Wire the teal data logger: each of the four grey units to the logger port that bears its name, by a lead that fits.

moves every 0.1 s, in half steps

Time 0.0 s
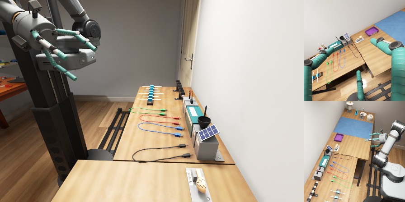C525 R441526366580556476496465406128e401440417

hold
B500495500
B500484500
B500469500
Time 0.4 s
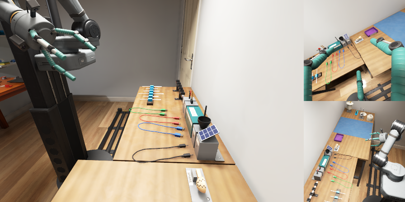C525 R441526363580555476496465406128e401440414

B500455500
B500446500
B500444500
B500447500
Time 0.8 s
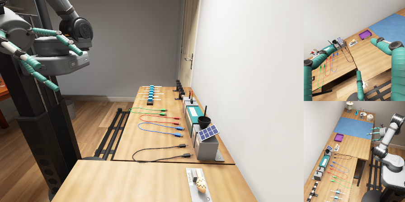C525 R440526338580556476496466406128e399440392

B500455500
B500468500
B500483500
hold
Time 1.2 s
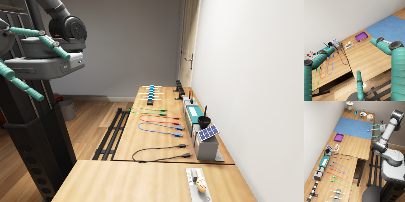C525 R439526325580556477496466406128e399440377

hold
hold
hold
hold
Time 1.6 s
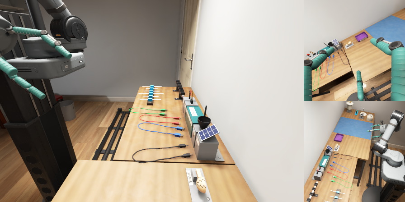C525 R439526326580556476496465406128e399440377

hold
hold
hold
Re498494492
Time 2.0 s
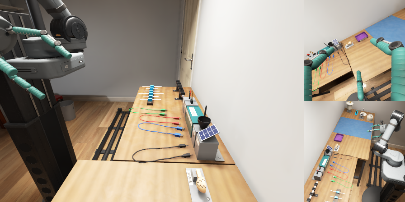C525 R439526326580556476496465406128e399440377

Re495488484
Re494486482
Re494486482
Re493490483
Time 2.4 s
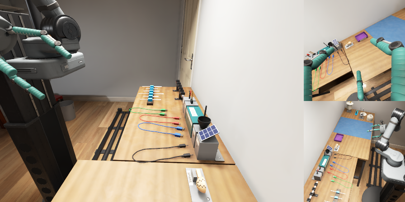C525 R439526326580556476496465406128e398437374

hold
R501500502500500500460
R502504503498494504460
R506508506493486509460e495488484
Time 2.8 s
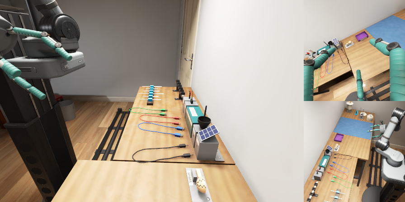C525 R440527327579557478500464407120e397437373

R510512508490476515460
R511518510487466522460
R521522520481452527460
R527528526476442530460
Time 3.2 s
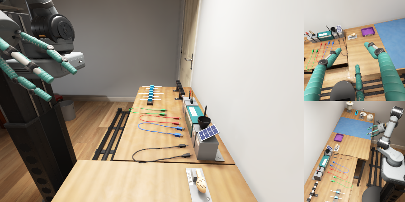C525 R443531330572569494535456417084e401435371

R527534526472432531460
R526536524467424531460
R527536526464416530460
R529536529463410529466
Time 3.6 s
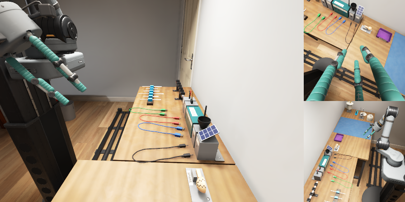C525 R448538335555583511578454458053e410436370

R531538528461408525500
R529538525462406522500
R529536525465404519500
R529536525465404516500
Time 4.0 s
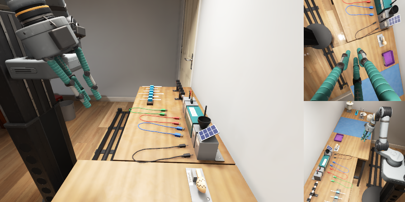C525 R456547341525596515585471544028e423438372

R530536524464402514500
R530534524466400513500
R532534523467398510500
R532534523467396508500
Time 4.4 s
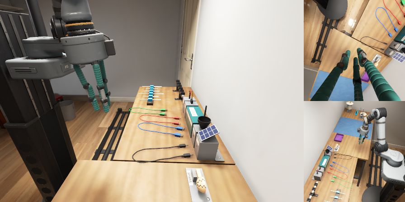C525 R463555347509600502528496596028e434439379

R532534523469396507500
R534534522468396505500
R536534521469396502500
R537534523469396502500
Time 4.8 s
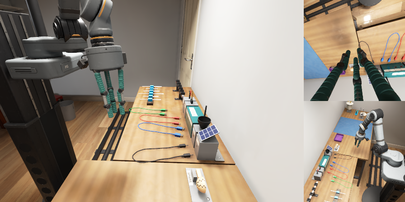C525 R470563351511598485450519585028e442440385

R536532521470398501500
R537530523471402498500
R535530524472404496500
R536530525469400495500
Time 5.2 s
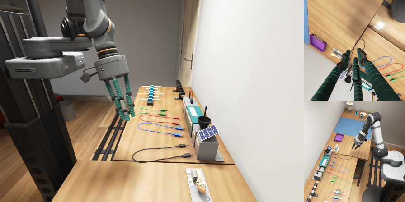C525 R478570356525594478410531530028e446445390

R537530523468398493500e497540490
R537532523469400490500
R536530521471406487500
R534528522475412485500
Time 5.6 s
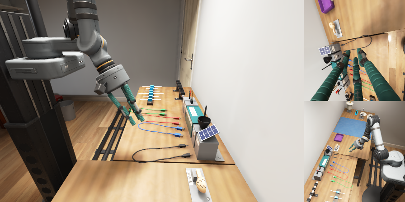C525 R487578363549586486424535445028e445455385

R528524520479424484500
R523520515483438487500
R517514509487454489500
R512510509490466492500
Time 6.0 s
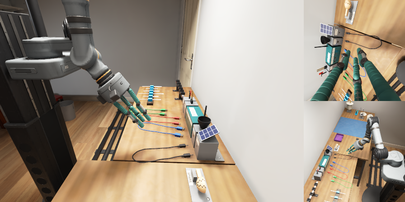C525 R491581366559581499455532416028e444463375

R506506506494478494500
R501504502
hold
hold
hold
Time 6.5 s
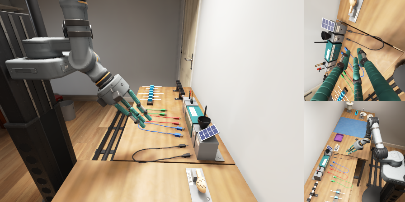C525 R492582367561579503465531412028e443465372

hold
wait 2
R516514500500498493500
R535532500502496483500
R554552501502494476500
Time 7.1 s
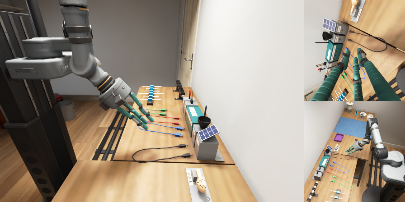C525 R494584367564576504467532411028e445471369

R566562498501494469500
R564562499502494468500
R556554500503496473500
R539538500500498481500
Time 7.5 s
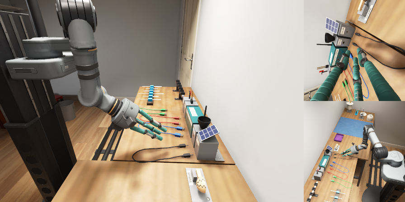C525 R509599366580559509480541411028e449496363

R523522503499498487500
R510510501
hold
hold
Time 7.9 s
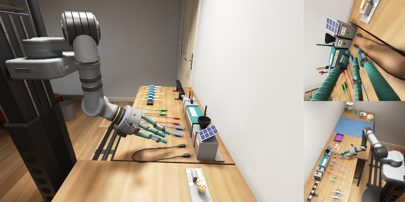C525 R512602367583554510483542411028e450502362

hold
hold
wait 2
R518510503
R540518504
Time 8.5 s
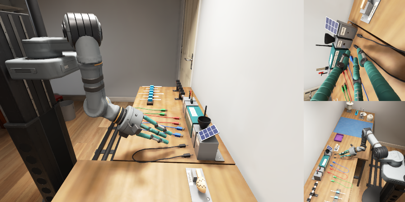C525 R515603367583554510484542411028e451503363

R557526506500498500500
R561530506
R550530506
R537524504
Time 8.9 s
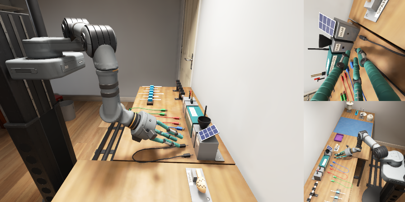C525 R527609368583554511484542411028e459510368

R524520502
R515518503498500501494
R507516500
R502510499
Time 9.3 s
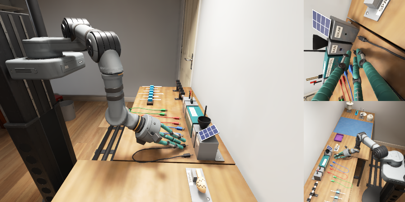C525 R530613369583555511484541410022e462514370

hold
hold
hold
R500500500500500500478
hold
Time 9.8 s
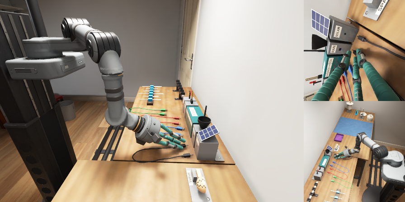C525 R530613369583555511484541410020e462515370

hold
hold
hold
hold
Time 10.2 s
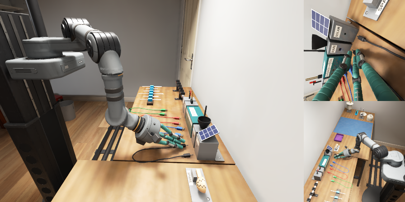C525 R530613369583555511484541410016e462515370

hold
hold
R500482504499500498500
R501466513498502497500
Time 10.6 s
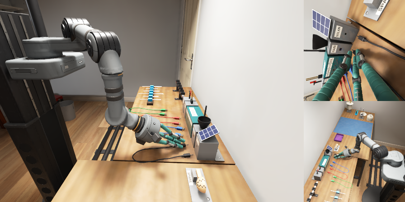C525 R530612369583554510484541410015e461514371

R504470542499504498500
R507482575500506500500
R509490594500508500500
R510492603499508498500
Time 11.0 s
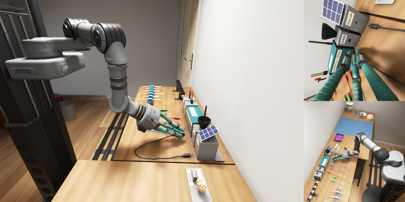C525 R531607380584554507481541411015e465508383

R510492603499508498500
R509492602500508500500
R510492603502508499500
R510492603502508499500
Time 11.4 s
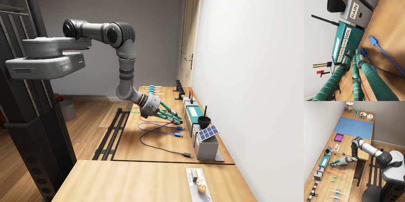C525 R533605406584553502476541412015e470506406

R510492603500508500500
R508492600500508500500
R506494589500508500500
R506494573500506500500
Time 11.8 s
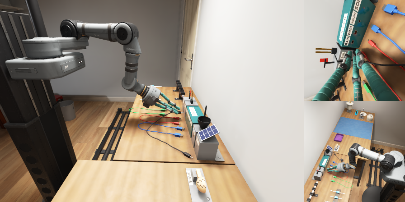C525 R535603428584553497470541414015e472505431

R505496548500504500500
R504498530500502500500
R503498512
R500498504
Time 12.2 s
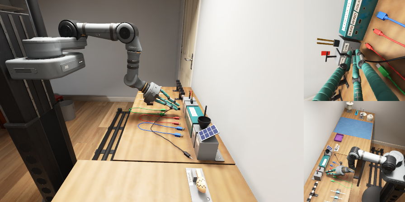C525 R536603435584553495469541414015e471504440

hold
hold
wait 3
R503502498
R507502496501500502500
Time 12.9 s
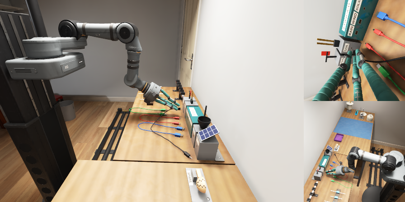C525 R536603435584554495469541414015e472504440

R510502497
R511500498501500502500
R509500499
R509500499
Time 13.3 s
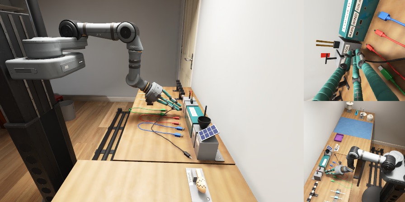C525 R538603435584555495468541415015e472504439

R509500499
R509500499
R510500501
R510500501
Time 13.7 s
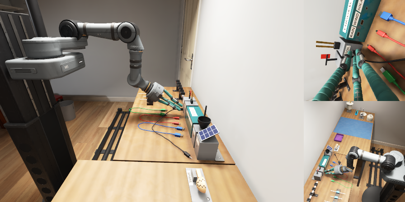C525 R540603435584555495468541415015e473504440

R510500501
hold
R505500501
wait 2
R510500501
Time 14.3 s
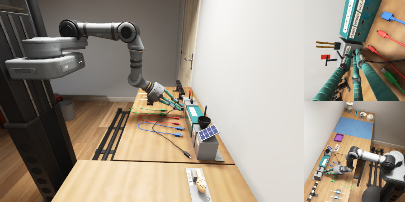C525 R540603435583555495468541415015e473504440

R517498502
R520498502
R523498500
R526496501
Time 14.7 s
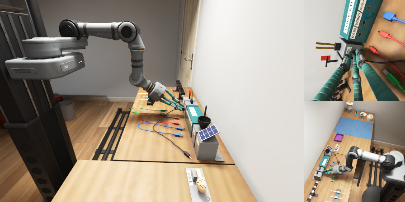C525 R542603434583556495467541415015e474503440

R527496503
R529496502
hold
R524496502
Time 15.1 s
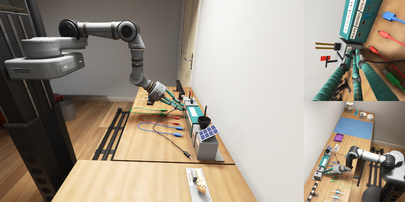C525 R542603434582557495467541415015e474503440

R517498502
R513498502
R507500500
R501500502
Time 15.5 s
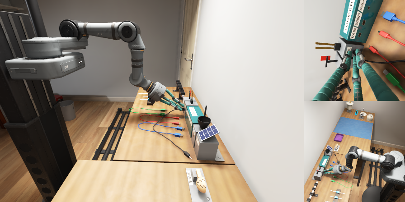C525 R542603434583556495467541415015e474503440

R498502501
R497502502
hold
hold
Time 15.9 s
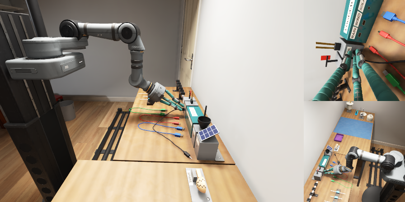C525 R542603434584554495468542415015e474504439

R497500502500500500510
hold
hold
hold
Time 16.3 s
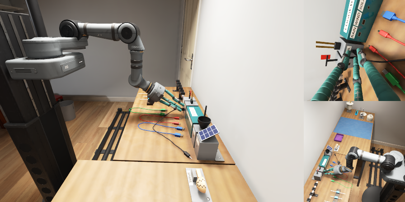C525 R541603435584554495468541415026e474504440

R495494499
R483482498
R470474492500504500506
R462476478499510498500
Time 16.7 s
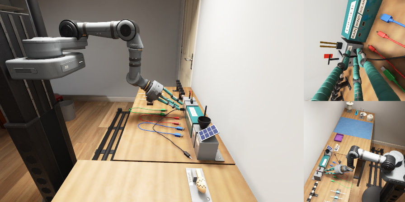C525 R538600434584554494467541415026e472501439

R456484461500518496500
R453496440500526496500
R451504424500528496500
R448508424500528496500
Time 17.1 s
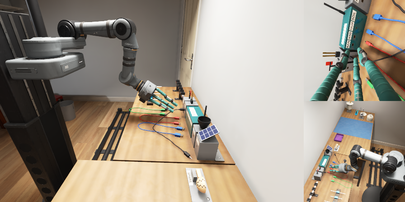C525 R529598424583552482456542421032e468500436

R451510433498522497500
R455514448
R465514465499504498500
R479510475
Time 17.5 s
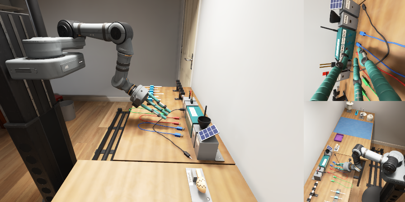C525 R518600410582550471448543426032e465505429

R488506488
hold
hold
R500500500
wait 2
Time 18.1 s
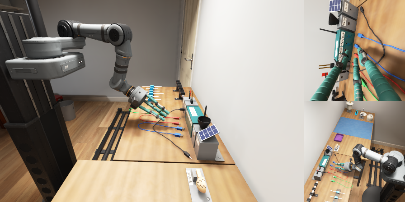C525 R516601408582550471447543426032e464506427

hold
hold
R517510493
R536520486
R553528480
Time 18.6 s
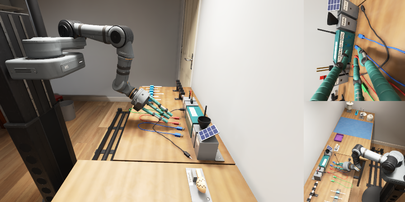C525 R521604406582550471448543426032e466508426

R557532478
R547528482
R532524488
R519522493
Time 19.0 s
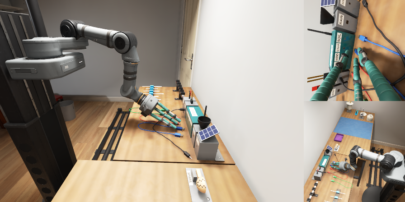C525 R531610403582550471448543426032e470514425

R513518495501498502494
R508514498
R502510499500500500500
hold
